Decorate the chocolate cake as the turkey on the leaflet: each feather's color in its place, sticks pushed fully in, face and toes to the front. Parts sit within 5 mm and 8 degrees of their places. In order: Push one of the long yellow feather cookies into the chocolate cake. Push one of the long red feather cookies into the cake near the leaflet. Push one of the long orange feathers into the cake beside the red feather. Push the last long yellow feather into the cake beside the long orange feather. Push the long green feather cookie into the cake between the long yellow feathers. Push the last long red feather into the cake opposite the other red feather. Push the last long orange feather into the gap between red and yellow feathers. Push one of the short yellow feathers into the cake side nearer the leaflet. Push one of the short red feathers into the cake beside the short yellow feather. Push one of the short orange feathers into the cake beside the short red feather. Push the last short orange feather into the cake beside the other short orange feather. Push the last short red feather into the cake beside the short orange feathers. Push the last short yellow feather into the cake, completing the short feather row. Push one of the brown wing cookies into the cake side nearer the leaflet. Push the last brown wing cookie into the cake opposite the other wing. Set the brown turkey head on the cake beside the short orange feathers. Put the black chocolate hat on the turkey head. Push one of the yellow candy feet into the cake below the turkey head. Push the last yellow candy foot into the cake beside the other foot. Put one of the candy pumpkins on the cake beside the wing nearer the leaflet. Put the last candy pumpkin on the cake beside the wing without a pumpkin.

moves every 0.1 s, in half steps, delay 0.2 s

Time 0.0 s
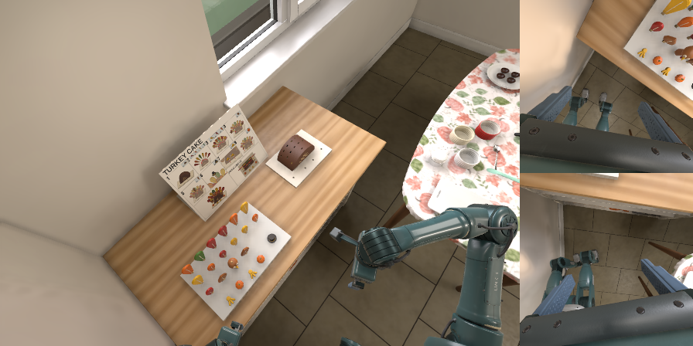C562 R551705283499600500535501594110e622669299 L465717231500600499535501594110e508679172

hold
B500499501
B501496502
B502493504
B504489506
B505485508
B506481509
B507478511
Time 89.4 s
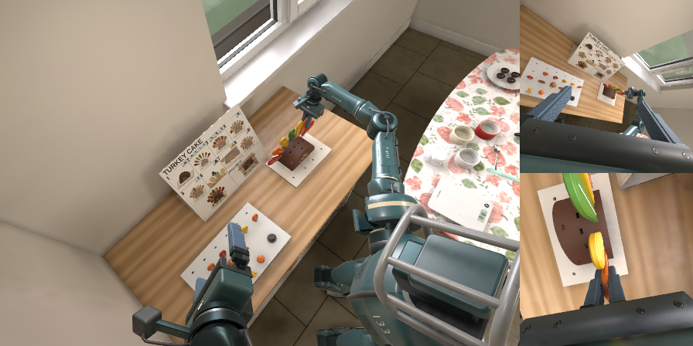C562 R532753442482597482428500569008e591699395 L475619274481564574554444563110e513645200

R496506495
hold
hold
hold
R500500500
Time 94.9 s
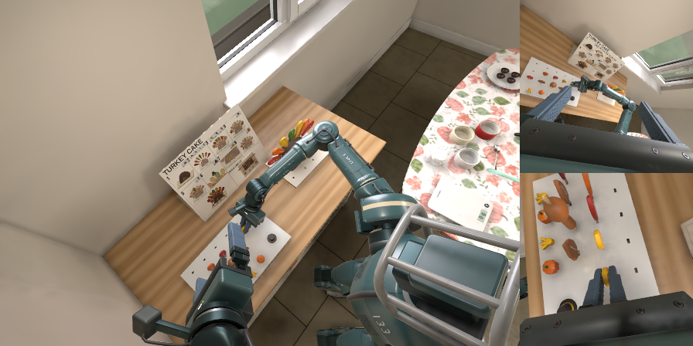C562 R464765327468586461425503567009e542700389 L475619274481564574554444563110e513645200

R498478501
R498458504500500500497
R495452517502500499504
R493460536506500495500
R499470567513500490500
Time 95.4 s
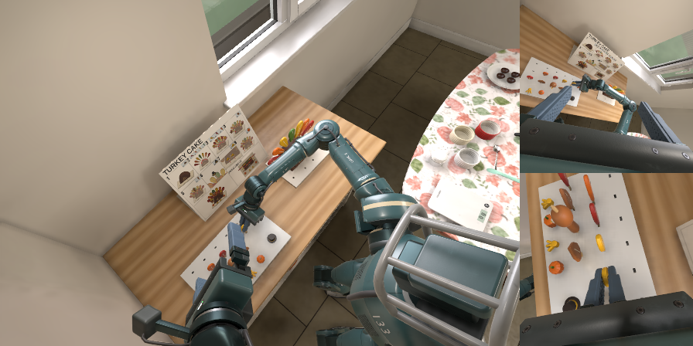C562 R463760327468586460425503567008e543698389 L475619274481564574554444563110e513645200

R512478593519500482500
R538486613529500475500
R562492621537502469500e527478509
R576496626538502465500
R583498625542502462500
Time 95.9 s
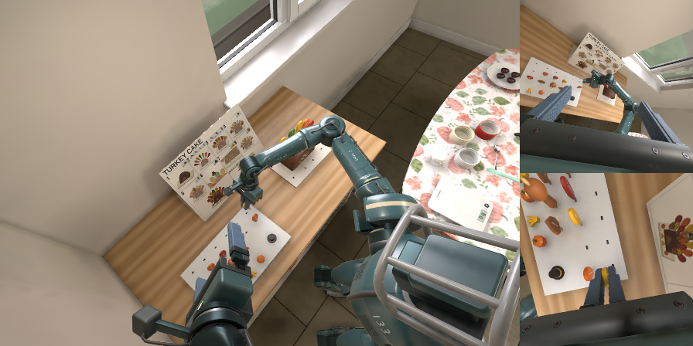C562 R468753350482596477426502567008e547695390 L475619274481564574554444563110e513645200

R585502624542500462500
R584500623541500465500
R581504617535502470500
R576508603529502475500
R560514580519500482500
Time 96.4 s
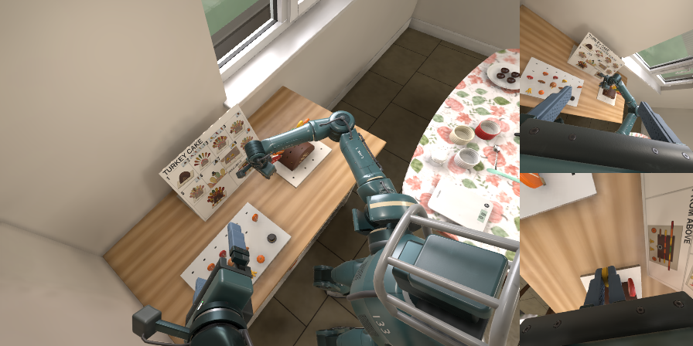C562 R489752383513598513427501569008e554693393 L475619274481564574554444563110e514645200

R540518550
R521512527503500498500
hold
hold
hold
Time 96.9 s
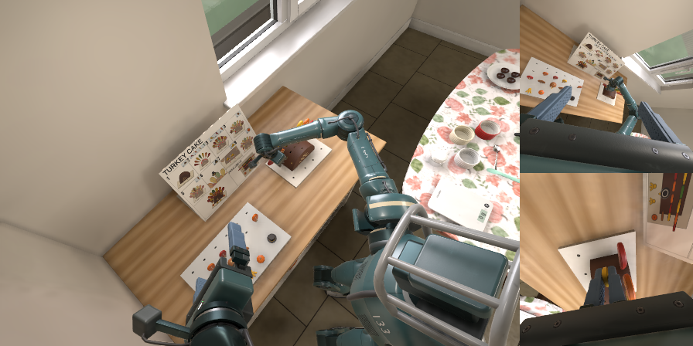C562 R501755399523594524428500569008e562695395 L475619274481564574554444563110e514645200

hold
R500502500
R501504502
R504506502501498502500
R505506503
R505506503
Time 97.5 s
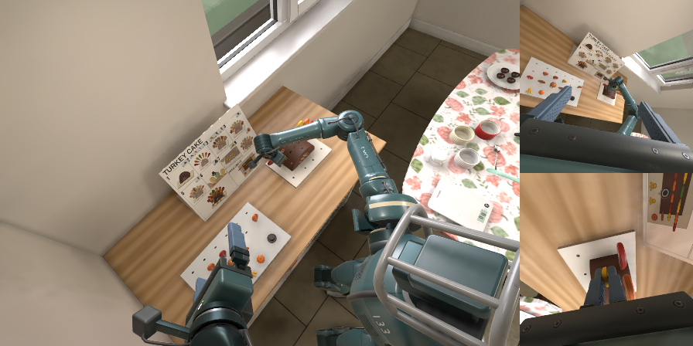C562 R501756399523594524428500569008e562695395 L475619274481564574554444563110e514645200

R504506505
R504506505
R507508505
R508508507
R499500498
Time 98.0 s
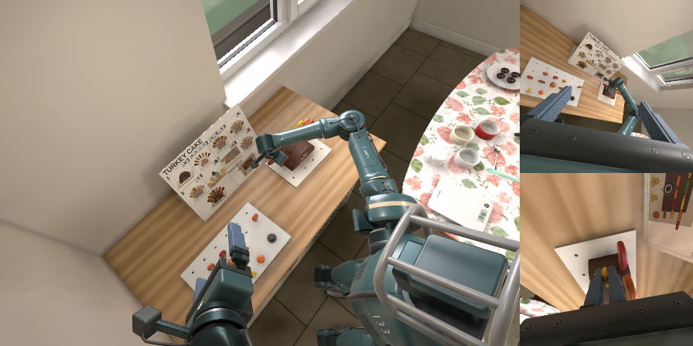C562 R502757400522594524427499568008e564696395 L475619274481564574554444563110e514645200

hold
hold
hold
hold
hold
R501498502
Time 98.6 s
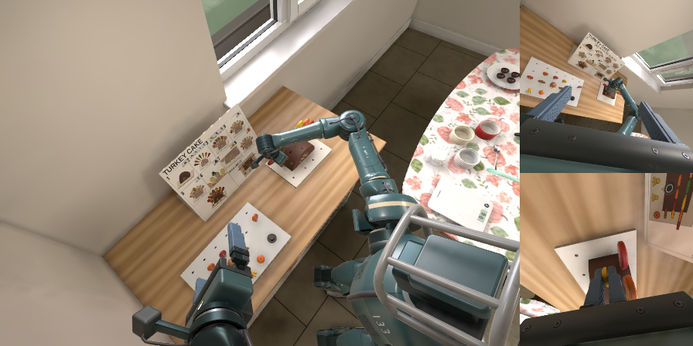C562 R502757400522594525427499568008e564696395 L475619274481564574554444563110e514645200

R501498502500502497500
R501498502
R504504502500502497500
R507506505
R509508508
R507508509
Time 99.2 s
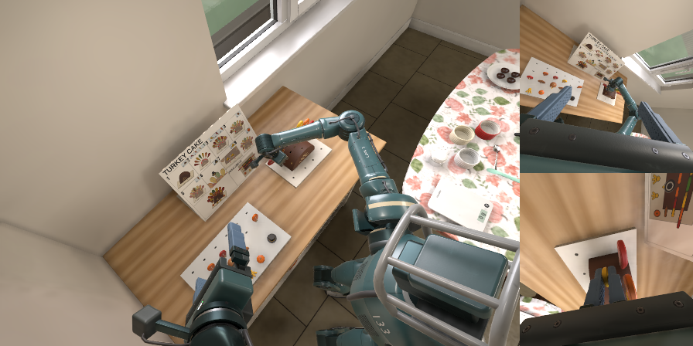C562 R502757400524594524428500569008e564696395 L475619273481564574554444563110e514645200

R506508508
R505506506
R507506505
R508508507
R508508507
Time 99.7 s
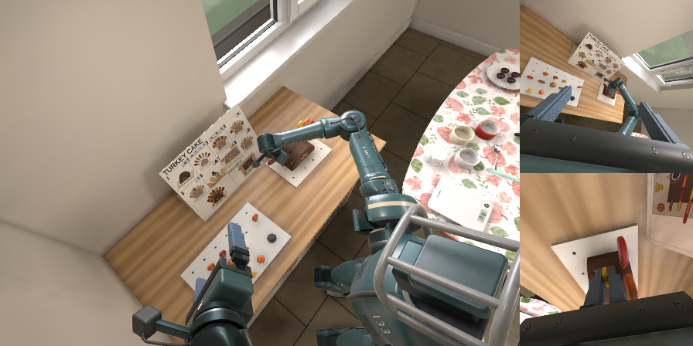C562 R504759402524594524428501569008e565696395 L475619274481564574554444563110e514645200

R505508506
R505508506
R506508508
R508506507
R500500500
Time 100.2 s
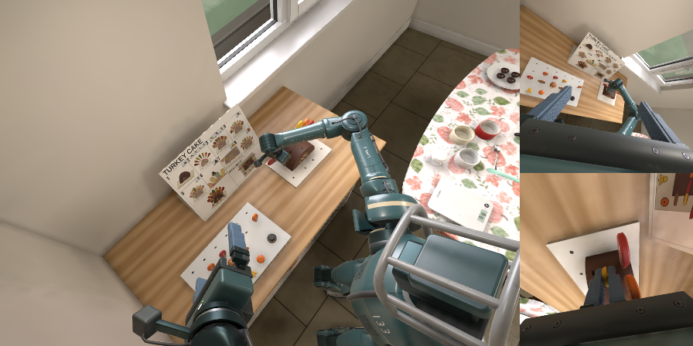C562 R506761404524594524428501569008e566697396 L475619274481564574554444563110e514645200

hold
hold
hold
hold
hold
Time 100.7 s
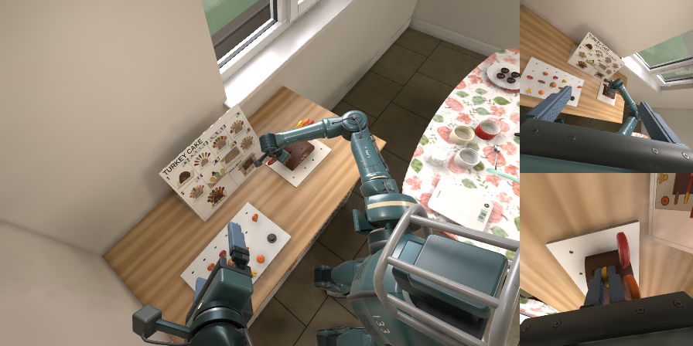C562 R506761404524594524428501569008e567697396 L475619274481564574554444563110e513645200

R500500500500500500510
R500500500500500500507
hold
hold
R499498498
